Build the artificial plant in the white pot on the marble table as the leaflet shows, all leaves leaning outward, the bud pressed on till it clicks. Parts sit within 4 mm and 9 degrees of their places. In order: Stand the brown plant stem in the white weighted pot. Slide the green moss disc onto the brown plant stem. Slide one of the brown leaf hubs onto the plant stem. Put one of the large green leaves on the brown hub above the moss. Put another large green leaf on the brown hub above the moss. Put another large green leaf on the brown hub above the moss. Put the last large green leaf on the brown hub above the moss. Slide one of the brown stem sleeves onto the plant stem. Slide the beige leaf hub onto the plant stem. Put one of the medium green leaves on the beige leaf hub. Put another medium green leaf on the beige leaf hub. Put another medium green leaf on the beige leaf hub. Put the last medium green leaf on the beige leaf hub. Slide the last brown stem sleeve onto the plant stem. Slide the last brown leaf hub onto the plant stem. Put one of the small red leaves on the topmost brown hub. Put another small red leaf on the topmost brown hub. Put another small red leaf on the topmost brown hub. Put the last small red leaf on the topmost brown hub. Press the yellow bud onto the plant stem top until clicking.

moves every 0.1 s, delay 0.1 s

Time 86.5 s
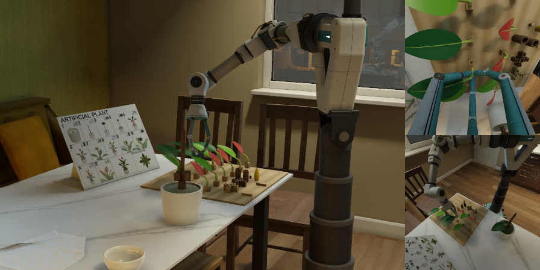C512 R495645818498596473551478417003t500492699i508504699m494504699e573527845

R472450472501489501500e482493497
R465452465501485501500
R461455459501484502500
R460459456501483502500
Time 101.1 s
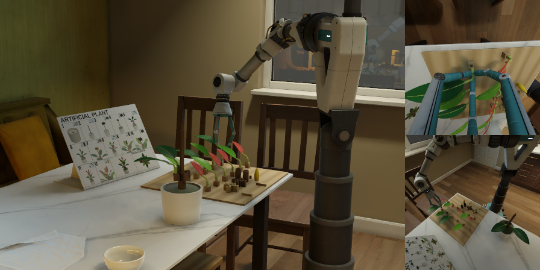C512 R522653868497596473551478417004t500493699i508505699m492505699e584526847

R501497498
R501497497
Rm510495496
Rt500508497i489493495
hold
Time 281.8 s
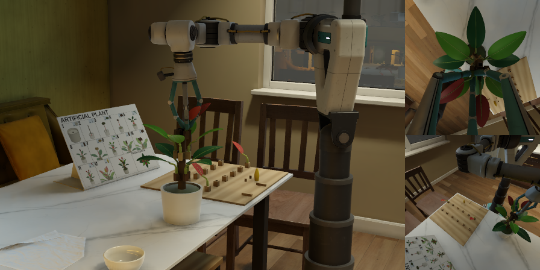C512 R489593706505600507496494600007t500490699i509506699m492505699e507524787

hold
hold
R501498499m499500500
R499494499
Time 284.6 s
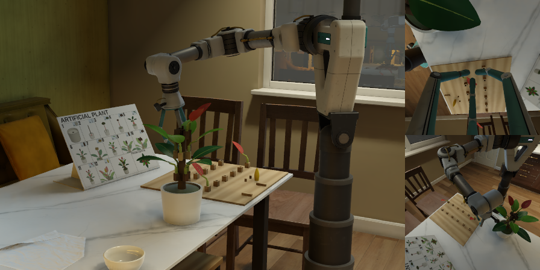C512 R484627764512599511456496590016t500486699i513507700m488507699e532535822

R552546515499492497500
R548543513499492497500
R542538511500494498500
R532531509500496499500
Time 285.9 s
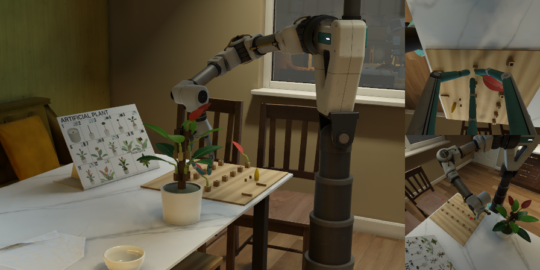C512 R506650772515598511446499584016t500486699i513507700m488507699e542542829

R504518506500499501500
R502517506
R501515506
R500513505
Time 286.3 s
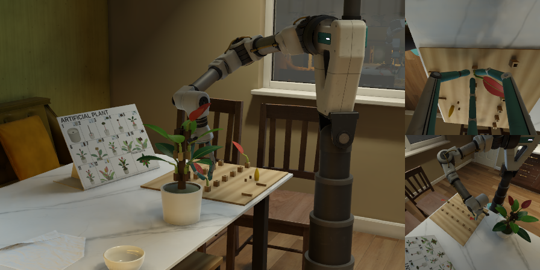C512 R506657774514598511446498584016t500486699i513507700m488507699e543544829

R500511504
R500507502
hold
R501501500
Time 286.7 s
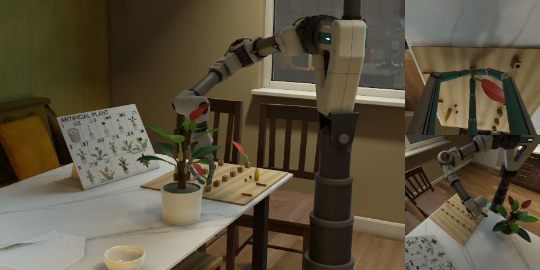C512 R506661776514598511445498584016t500486699i513507700m488507699e543545829

hold
Rt500504500i495498500m503498500
hold
Rt500504500i496497500m503498500
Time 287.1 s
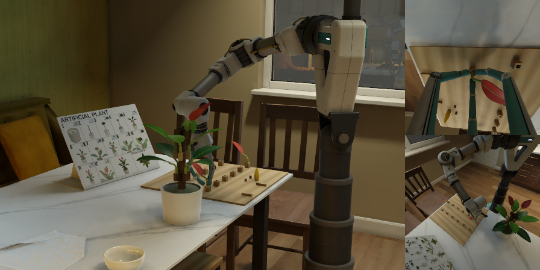C512 R506661776514598511445498584014t500487699i512507700m488507699e543545829

Rt500504500i496497500m504498500
Rt500499500i496497500
Rt500501500i499499500m501500500
Rt500505498i494497497m505497498
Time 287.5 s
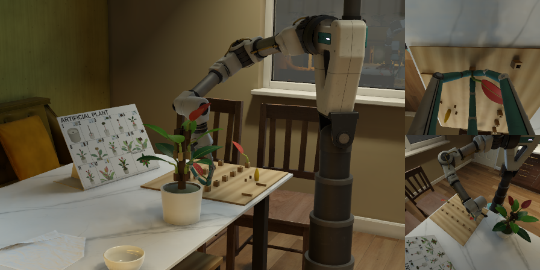C512 R506661776514598511445498584007t500489700i507504700m491505700e543545829

Rt500509497i492496496m508495496
R501497499
R501495499i492495497m509495497e499495500
R501491499m508495497e500494501
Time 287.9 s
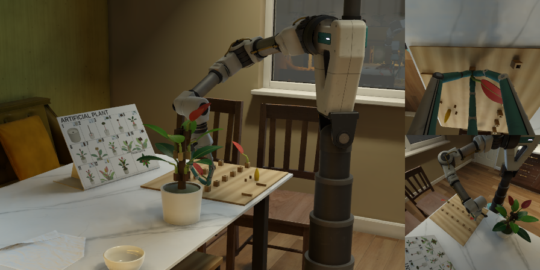C512 R506661776514598511445498584005t500491699i506504699m492505699e543545829

R501488499
R501485499
R501483499
R501483499
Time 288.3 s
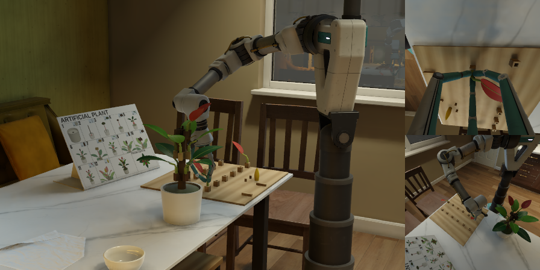C512 R506658776514598511445498584004t500491699i506504699m492505699e543543829

R501484499
R501488499t500505499i496498498m507493497
R501493499t500504499i497499499m505494497
hold
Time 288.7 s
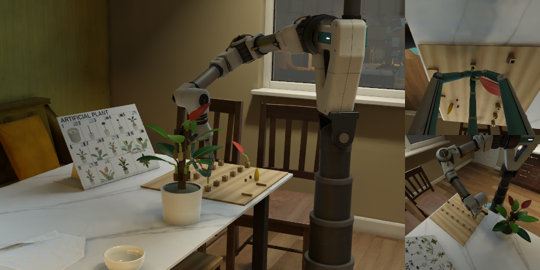C512 R506653776514598511445498584002t500492699i505502699m492505699e544541831

hold
R497490497500501500500m506494497
R492481495500503500500i496498498m507494497
R482470491500507501500t500505498m507493497
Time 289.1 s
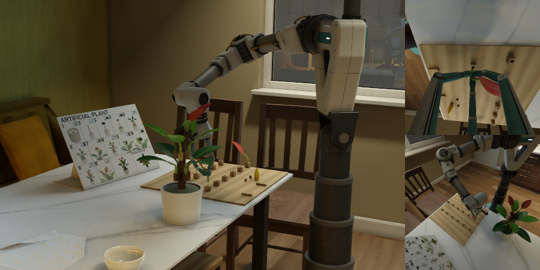C512 R506651776514598511446498584003t500492699i505503699m492505699e544540831

R473462487500510501500
R465456482500514502500
R460451479500516502500
R459449475500517502500
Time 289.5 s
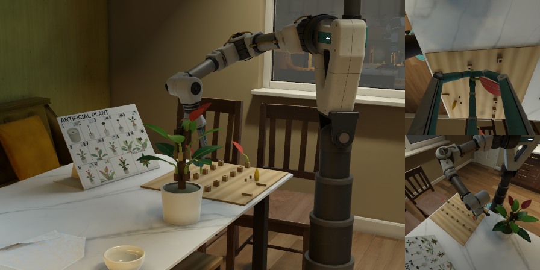C512 R496639771514599509457498590003t500492699i505502699m492505699e539537828

R460448472500517502500
R462448469500517502500e474487480
R466448467500517502500e474484479
R471447463500517502500
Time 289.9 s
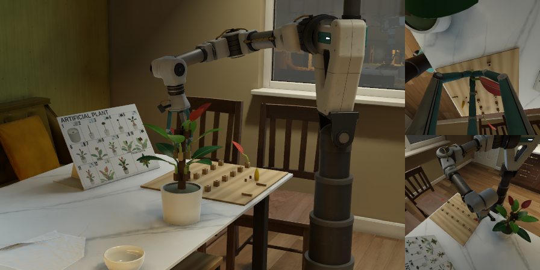C512 R482621762513599506476497597003t500492699i505502699m492505699e530533821

R476447459500517502500i497499499
R482447456500517502500
R487448453500517502500
R494449450499517501500
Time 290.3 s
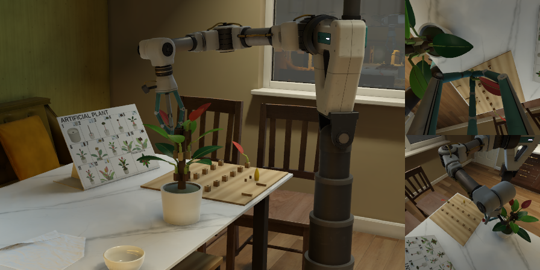C512 R474606750512599504494497600003t500492699i505503699m492505699e523529814

R499451448499518501500
R506454447499518501500
R511457447499517501500m508492496
R515465451499515501500
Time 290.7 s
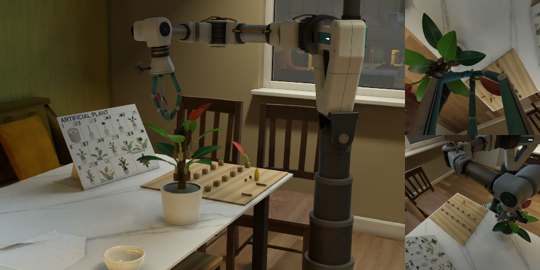C512 R473588730511599500517498599003t500492699i505503699m492505699e514522802

R516474458500513500500
R517488470500509500500
R516500481
R515512491499502500500
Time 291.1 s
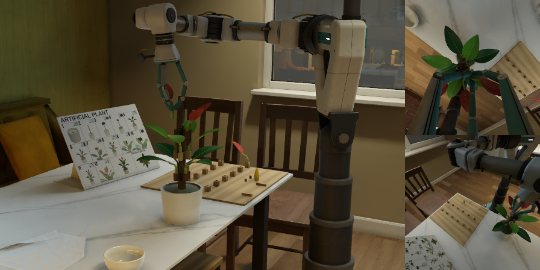C512 R477580718511599498530499595003t500492699i505503699m492504699e511520796

R514517496
R510515499
R506509499
hold
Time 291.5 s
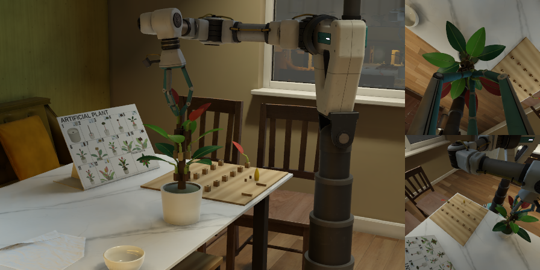C512 R482585716511599497532499595003t500492699i505503699m492504699e512523797

R502500499
hold
hold
R503500499500499501500
R505501498500497503500e503498505
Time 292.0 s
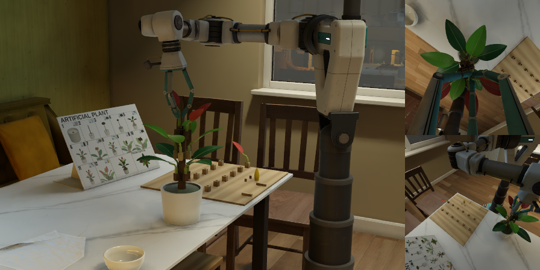C512 R482586716511599497532500595003t500492699i505503699m492504699e512523798

R506503497500496505500e503497506
R505504497
R503506498
R501505499
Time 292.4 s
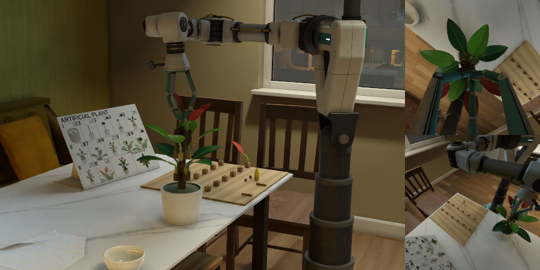C512 R483587715506600497528501596003t500492699i505503699m492504699e512523799

R500505499
R501506499
R501506499i498500499m508493496
R500506499
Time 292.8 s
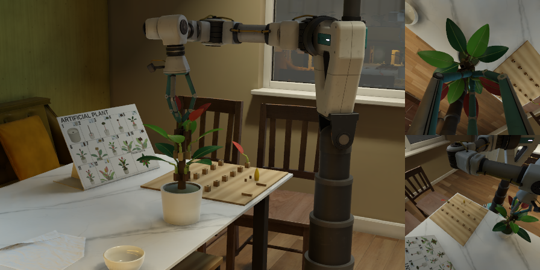C512 R483590715506600497528501596003t500492699i505503699m492504699e512524799

R500506499
R501506499
R501506499
Rt500506498
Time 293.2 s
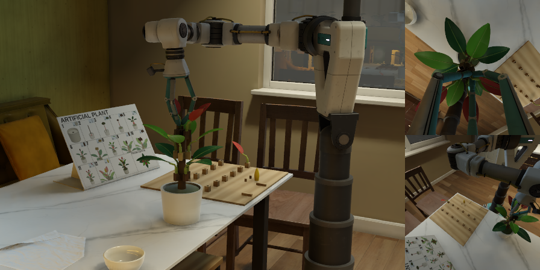C512 R483592715506600497528501596003t500492699i505503699m492504699e512525799

Ri497499499m508492496
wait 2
Rt500503499i499499500m504496498
Rt500501500i501500500m500500501
Rt500499500i501501500m499501500
